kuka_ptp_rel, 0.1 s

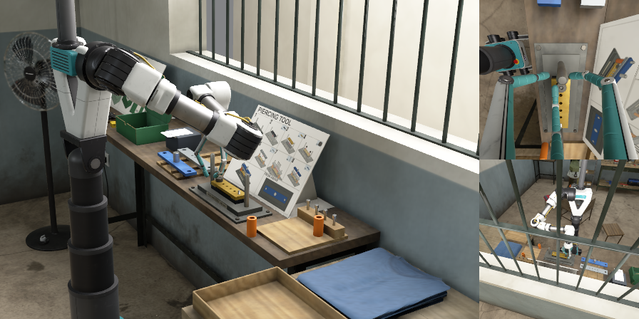R joints 52 36 -72 121 61 -98 116, 456 -74 76, 0 3 -100, 78 -62 -2, 37, tips 0 -30 199, 25 17 200, -15 -2 194. Torso joints 477. Base. Camera -883 -1799 916, 60 72 -34, 77 -64 1

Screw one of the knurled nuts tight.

PTP_REL {A1 -0.20, A2 1.31, A3 0.01, A4 0.28, A5 -0.15, A6 0.03, A7 -0.81}
GRIP(51.5)
SET_thumb({thumb_x 0.0, thumb_y 1.4, thumb_z 0.3})
SET_middle({middle_x -1.5, middle_y 1.4, middle_z 0.2})
